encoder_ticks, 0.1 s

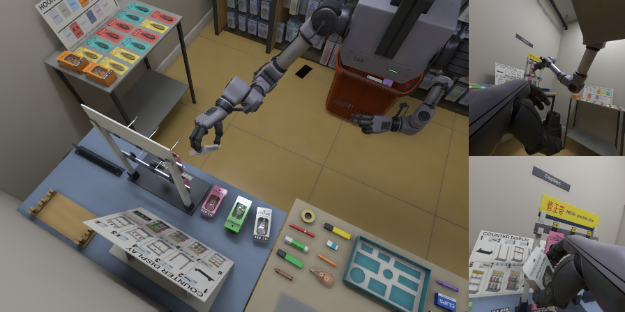R joints 16 28 114 6 -59 50, 612 -407 254, 65 15 -74, 70 -50 51, 50, tips 16 14 124, 23 79 125, 5 79 126, -12 43 56, -28 40 51. L joints -60 14 138 100 -60 -56, 80 38 53, -16 -87 -47, -76 41 -50, 63, tips 15 -8 124, 24 -86 126, 5 -86 125, -11 -40 66, -27 -38 59. Torso joints 428. Base. Camera 996 -101 1072, -43 -22 -88, -45 89 -1
2234,2370,3348,2119,1382,2617,50,16,14,124,23,79,125,5,79,126,-12,43,56,-28,40,51,1363,2203,3620,3182,1362,1416,63,15,-8,124,24,-86,126,5,-86,125,-11,-40,66,-27,-38,59,428,0,0,2048

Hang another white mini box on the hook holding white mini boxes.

2223,2397,3352,2069,1354,2750,36,17,29,122,22,72,124,5,71,123,-12,43,56,-28,40,51,1364,2204,3620,3182,1362,1416,63,15,-8,124,24,-85,126,5,-86,125,-12,-40,66,-27,-38,59,428,0,0,2048
